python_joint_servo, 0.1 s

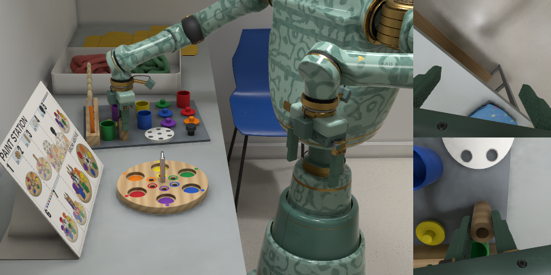R joints 33 50 -36 83 88 -103 60, 456 -411 58, 1 0 -100, 18 98 0, 27. L joints 98 73 -93 113 125 -108 74, 410 370 272, 1 0 -100, 0 100 0, 110. Torso joints 397. Base. Camera 1136 1109 843, -49 -75 -45, -84 54 1
right.servo_j([0.583, 0.872, -0.627, 1.456, 1.537, -1.805, 1.041])
right.gripper.move(0.027)
left.servo_j([1.703, 1.274, -1.626, 1.966, 2.184, -1.886, 1.295])
left.gripper.move(0.110)
torso.move(0.397)
base.move(0.000, 0.000, 0.000)

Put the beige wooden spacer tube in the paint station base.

right.servo_j([0.590, 0.883, -0.628, 1.475, 1.556, -1.824, 1.060])
right.gripper.move(0.022)
